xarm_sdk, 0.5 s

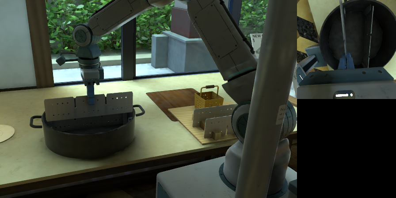R 522 301 162, 0 0 -100, 100 -9 0, 3. Camera -374 491 535, 84 -38 -37, -40 -91 2
arm.set_servo_cartesian([521.6, 301.5, 162.2, -180.0, 0.0, 84.9])
arm.set_gripper_position(20)

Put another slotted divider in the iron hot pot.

arm.set_servo_cartesian([522.2, 300.0, 134.2, -180.0, 0.0, 84.9])
arm.set_gripper_position(0)
